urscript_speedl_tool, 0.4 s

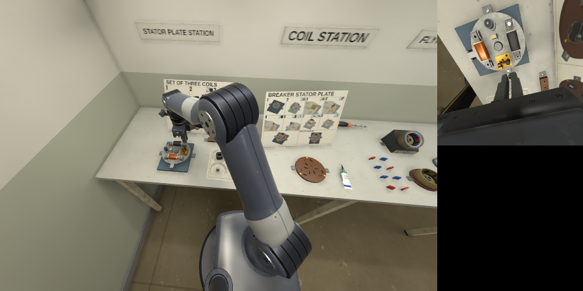R -166 557 465, 1 100 -1, 9 0 100, 8. Base. Head 6 53. Camera 1531, 0 80 61, 100 0 0

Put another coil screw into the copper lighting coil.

speedl(in_tool([0.192, -0.120, 0.036, 0.00, 0.00, 0.00]), a=5)
rq_move(255)
set_base([0.000, 0.000, 0.000])
set_head([0.00, 0.00])
